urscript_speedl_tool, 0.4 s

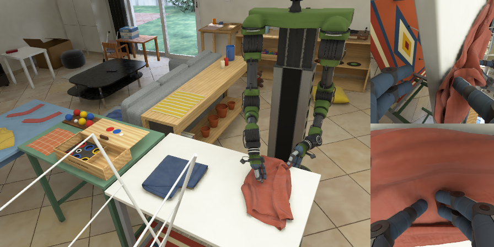R 308 1049 1104, 29 94 -19, 41 6 91, 11, tips 0 -15 145, 12 13 146, -12 14 146. L 496 1082 1220, -66 53 -54, -41 -85 -33, 52, tips 0 35 145, 12 -34 147, -12 -34 146. Base. Camera 1852, -5 52 85, 100 9 0

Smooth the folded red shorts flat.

speedl(in_tool([0.000, -0.001, -0.001, 0.00, 0.00, 0.00]), a=5) # right
rq_move(220) # right
set_thumb([0.000, 0.000, 0.000]) # right
set_index([0.000, 0.003, 0.000]) # right
set_middle([0.000, 0.000, 0.000]) # right
speedl(in_tool([0.001, -0.006, -0.004, 0.00, 0.00, 0.00]), a=5) # left
rq_move(149) # left
set_thumb([0.000, 0.000, 0.000]) # left
set_index([0.000, 0.000, 0.000]) # left
set_middle([0.000, 0.000, 0.000]) # left
set_base([0.000, 0.000, 0.000])
